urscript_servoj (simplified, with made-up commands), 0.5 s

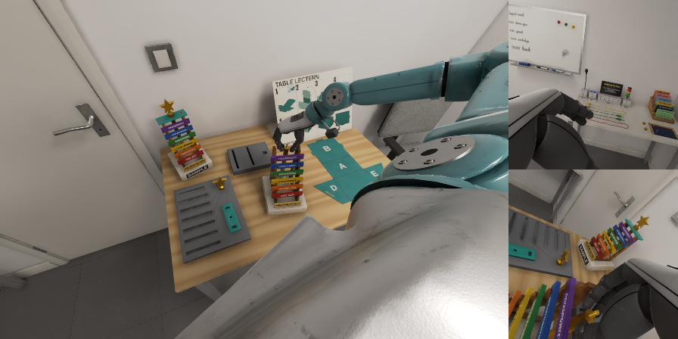R joints 40 98 -65 110 108 -28 -33, 365 -442 1022, 0 0 -100, 85 52 0, 17, tips 15 31 124, 22 62 125, 4 63 125. L joints 26 119 -5 138 -118 89 -22, 381 484 1344, 75 14 -64, 15 -99 -4, 96, tips 15 12 123, 21 -106 124, 4 -106 125. Torso joints 429. Base. Head -42 51. Camera 90 -51 1480, 47 -42 -77, -67 -75 0
right: servoj([0.7061, 1.7053, -1.1341, 1.9176, 1.8852, -0.4957, -0.5747])
right: rq_move(209)
right: set_thumb([0.015, 0.031, 0.124])
right: set_index([0.022, 0.062, 0.125])
right: set_middle([0.004, 0.063, 0.125])
left: servoj([0.4542, 2.0718, -0.0954, 2.4032, -2.0652, 1.5575, -0.3790])
left: rq_move(0)
left: set_thumb([0.015, 0.012, 0.123])
left: set_index([0.021, -0.106, 0.124])
left: set_middle([0.004, -0.106, 0.125])
set_torso([0.429])
set_base([0.000, 0.000, 0.0000])
set_head([-0.7291, 0.8865])

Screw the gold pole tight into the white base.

right: servoj([0.7875, 1.5756, -1.1073, 1.6893, 2.1916, -0.8967, -1.2725])
right: rq_move(227)
right: set_thumb([0.015, 0.036, 0.124])
right: set_index([0.021, 0.060, 0.125])
right: set_middle([0.004, 0.058, 0.125])
left: servoj([0.4577, 2.0718, -0.0981, 2.4037, -2.0650, 1.5573, -0.3798])
